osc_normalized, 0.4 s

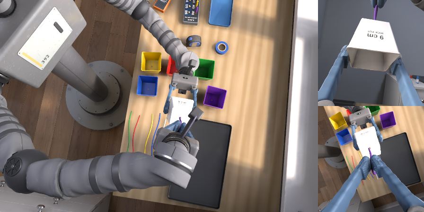R 609 -3 474, -9 38 -92, 97 22 0, 2. L 582 64 308, 35 -82 46, -92 -39 0, 83. Camera 592 -81 1211, -9 13 -99, 83 56 0

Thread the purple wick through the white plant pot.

[0.000, 0.000, 0.000, 0.000, 0.000, 0.000, 0.92, -0.012, -0.015, 0.024, 0.000, 0.000, 0.000, -0.19]
